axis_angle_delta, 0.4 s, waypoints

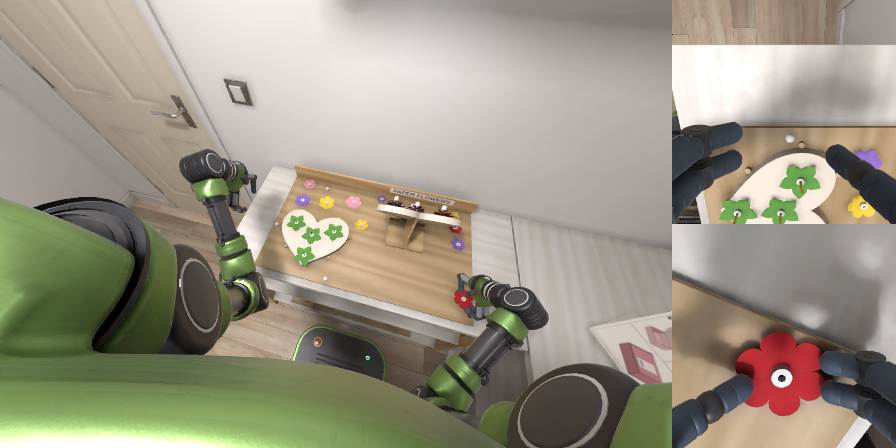R 386 -349 16, 0 0 -100, -88 -48 0, 45, tips 0 -30 129, 12 33 133, -12 33 132. L 475 448 171, 0 0 -100, 100 -9 0, 61, tips 0 40 139, 12 -39 140, -12 -39 140. Base. Camera 98 19 811, 49 14 -86, 28 -96 0

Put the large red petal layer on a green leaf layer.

right position: 0.7 3.5 2.4; rotation: 0.04 0.09 0.99 3.4; gripper: 4.3; thumb: 0.0 0.1 0.0; index: 0.0 -0.1 0.0; middle: 0.0 -0.2 -0.1
left position: 0.0 0.0 0.0; thumb: 0.0 0.0 0.0; index: 0.0 0.0 0.0; middle: 0.0 0.0 0.0
base: 0.0 0.0 0.0
